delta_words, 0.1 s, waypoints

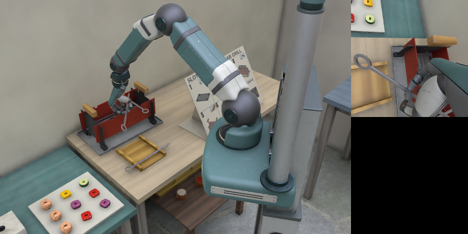R -222 880 1248, 50 86 0, -85 50 15, 0, tips 18 37 106, 19 52 107, 7 44 67. Base. Camera 1042, -1 59 81, 100 2 0

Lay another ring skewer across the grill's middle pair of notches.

R left 26 up 5 away 49 tipnear 2 ccw 24 tipright 6t501501499i500499499m500500500 B500500500
